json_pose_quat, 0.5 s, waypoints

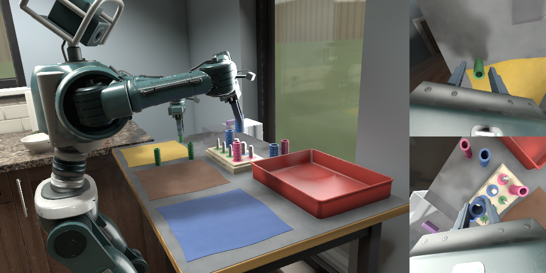R 543 -52 149, 21 -15 -97, -58 -81 0, 33. L 426 273 50, 1 0 -100, -43 -90 -1, 51. Base. Camera -12 -1052 406, 37 89 -27, 91 -40 -6
{"right": {"position": [0.543, -0.052, 0.149], "rotation": [0.038, 0.944, -0.303, 0.124], "gripper": 0.033}, "left": {"position": [0.426, 0.273, 0.050], "rotation": [0.002, -0.975, 0.220, -0.006], "gripper": 0.051}, "base": [0.000, 0.000, 0.000]}

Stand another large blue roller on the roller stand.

{"right": {"position": [0.530, -0.053, 0.134], "rotation": [0.046, 0.936, -0.327, 0.122], "gripper": 0.030}}
